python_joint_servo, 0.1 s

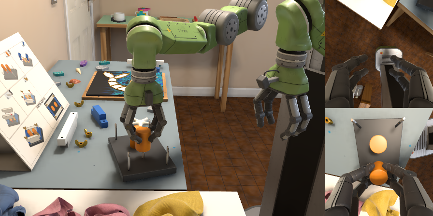R joints -17 15 55 29 138 123 -13, 581 -47 89, 0 0 -100, -97 23 0, 15, tips 19 -16 145, 18 15 145, -18 15 146, -18 -16 146. L joints -5 -56 88 86 106 164 -159, 348 174 156, 0 0 -100, 0 -100 0, 51, tips 18 34 147, 18 -34 147, -18 -34 147, -18 34 147. Torso joints 749. Base. Camera 951 615 500, -49 -77 -40, -85 53 3
right.servo_j([-0.291, 0.268, 0.951, 0.511, 2.401, 2.144, -0.221])
right.gripper.move(0.015)
right.move_thumb(0.019, -0.016, 0.145)
right.move_index(0.018, 0.015, 0.145)
right.move_middle(-0.018, 0.015, 0.146)
right.move_ring(-0.018, -0.016, 0.146)
left.servo_j([-0.091, -0.975, 1.533, 1.501, 1.853, 2.854, -2.769])
left.gripper.move(0.051)
left.move_thumb(0.018, 0.034, 0.147)
left.move_index(0.018, -0.034, 0.147)
left.move_middle(-0.018, -0.034, 0.147)
left.move_ring(-0.018, 0.034, 0.147)
torso.move(0.749)
base.move(0.000, 0.000, 0.000)

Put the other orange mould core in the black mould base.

right.servo_j([-0.290, 0.267, 0.938, 0.515, 2.410, 2.128, -0.213])
right.gripper.move(0.000)
right.move_thumb(0.019, 0.000, 0.139)
right.move_index(0.018, -0.006, 0.135)
right.move_middle(-0.018, -0.007, 0.135)
right.move_ring(-0.018, 0.006, 0.135)
left.gripper.move(0.052)
